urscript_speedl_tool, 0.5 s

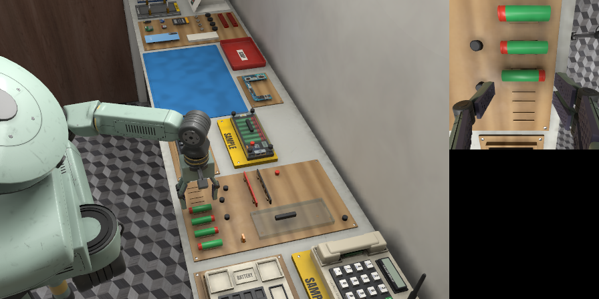R -71 908 819, 0 100 0, -97 0 -24, 77. Base. Camera 1783, 0 67 75, 100 0 0

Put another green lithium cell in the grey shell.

speedl(in_tool([0.000, 0.000, 0.034, 0.00, 0.00, 0.00]), a=5)
rq_move(92)
set_base([0.000, 0.000, 0.000])
